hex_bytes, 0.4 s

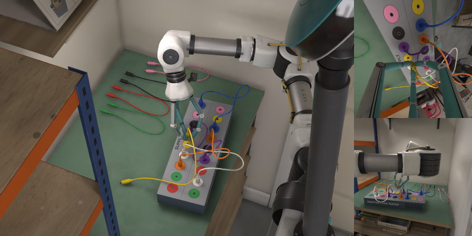R 25 1379 993, 17 91 -37, 40 -41 -82, 8, tips 0 -12 198, 9 6 197, -8 6 197. Base. Camera 1486, -1 79 61, 100 1 0

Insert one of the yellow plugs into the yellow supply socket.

7FF7938C486E7DD7EFFFF800800800800800800800800800800800800
